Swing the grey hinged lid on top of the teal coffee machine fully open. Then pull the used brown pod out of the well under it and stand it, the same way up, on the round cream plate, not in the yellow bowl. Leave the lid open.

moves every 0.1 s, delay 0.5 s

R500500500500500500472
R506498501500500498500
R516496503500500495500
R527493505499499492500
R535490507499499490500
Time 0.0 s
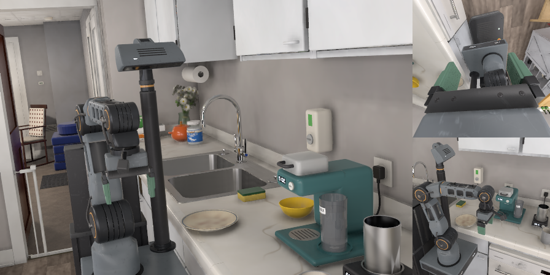C511 R451587512500600500405500470094e413544588

R543487510499499487500
R550486512500499485500
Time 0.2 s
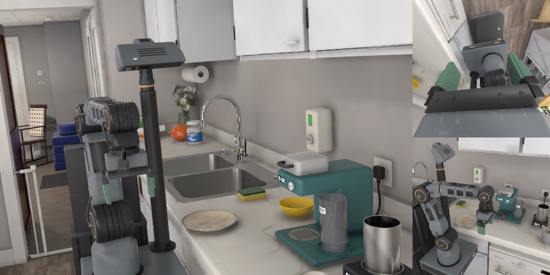C511 R452586512502600500405502470089e413544588

R553485513501499484500
R553485514502499484500
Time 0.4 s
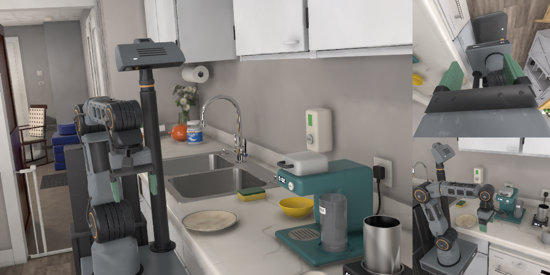C511 R456586513505600500405505470075e413544588

R552485517502499485500
R552485519503499485500
